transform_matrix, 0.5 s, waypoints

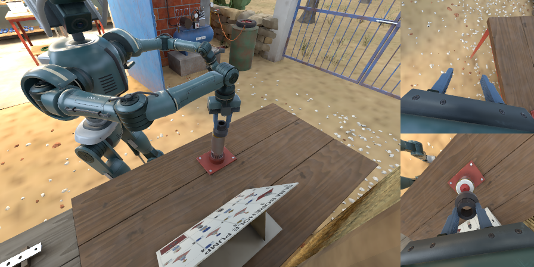R 584 -88 258, 0 -1 -100, 95 31 -1, 37. L 533 440 196, 47 20 -86, 40 -91 1, 64. Base. Camera 603 -638 725, -14 71 -69, 98 18 -1
right matrix: -0.306 0.952 -0.002 0.584 0.952 0.306 -0.011 -0.088 -0.010 -0.006 -1.000 0.258; gripper: 0.037
left matrix: 0.787 0.404 0.466 0.533 0.352 -0.915 0.198 0.440 0.506 0.008 -0.862 0.196; gripper: 0.064
base: 0.000 0.000 0.000

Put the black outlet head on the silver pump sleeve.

right matrix: -0.306 0.952 -0.002 0.575 0.952 0.306 -0.011 -0.058 -0.010 -0.006 -1.000 0.241; gripper: 0.029
left matrix: 0.787 0.404 0.466 0.533 0.353 -0.915 0.197 0.440 0.506 0.009 -0.862 0.196
